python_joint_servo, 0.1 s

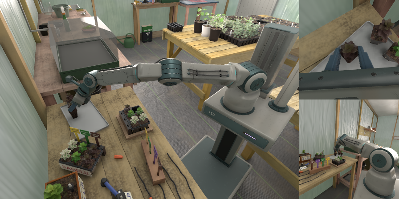R joints 28 77 -44 40 59 36 159, 692 -573 78, 46 -44 -77, -70 -72 0, 36. Torso joints 533. Camera 861 200 682, -53 -57 -63, -74 67 1
arm.servo_j([0.497, 1.341, -0.770, 0.706, 1.021, 0.621, 2.778])
arm.gripper.move(0.036)
torso.move(0.533)

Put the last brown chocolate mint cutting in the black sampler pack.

arm.servo_j([0.499, 1.329, -0.766, 0.709, 1.019, 0.630, 2.766])
arm.gripper.move(0.034)
